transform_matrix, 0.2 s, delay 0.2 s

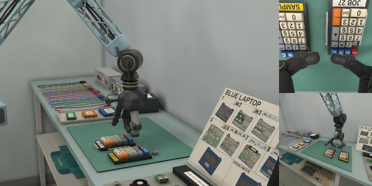R 549 -399 63, -1 1 -100, 25 97 0, 22, tips 0 -24 158, 30 121 160, 0 21 160, -30 124 157. Camera -206 -1581 561, 54 81 -24, 83 -56 -1
matrix: -0.968 0.251 -0.006 0.549 0.251 0.968 0.005 -0.399 0.007 0.003 -1.000 0.063; gripper: 0.022; thumb: 0.000 -0.024 0.158; index: 0.030 0.121 0.160; middle: 0.000 0.021 0.160; ring: -0.030 0.124 0.157

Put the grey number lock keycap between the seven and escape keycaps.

matrix: -0.935 0.354 -0.006 0.580 0.354 0.935 0.008 -0.486 0.008 0.006 -1.000 0.042; index: 0.030 0.126 0.156
